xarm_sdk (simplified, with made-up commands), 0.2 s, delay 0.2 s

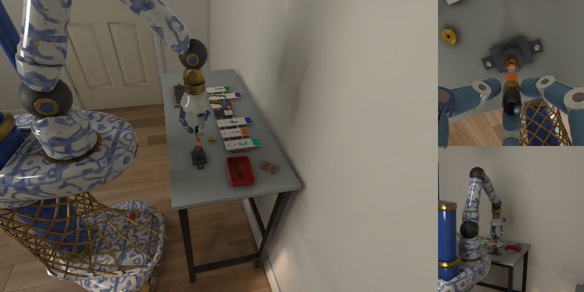R 438 44 133, 1 1 -100, -67 -74 -1, 23, tips 0 -19 146, 17 10 146, -17 10 146. Base. Camera 445 -552 620, 8 72 -68, 100 -9 3
arm.set_servo_cartesian([438.1, 44.2, 132.7, -179.5, 0.0, -42.4])
arm.set_gripper_position(136)
arm.move_thumb(0.0, -19.5, 146.4)
arm.move_index(16.7, 9.7, 146.0)
arm.move_middle(-16.5, 9.9, 146.1)
base.move(0.0, 0.0, 0.0)

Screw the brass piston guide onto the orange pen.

arm.set_servo_cartesian([438.1, 43.8, 133.1, -179.9, -0.3, 7.8])
arm.set_gripper_position(137)
arm.move_thumb(0.0, -19.2, 146.3)
arm.move_index(16.2, 9.4, 146.0)
arm.move_middle(-16.3, 9.9, 146.0)
base.move(-0.1, 0.0, 0.0)
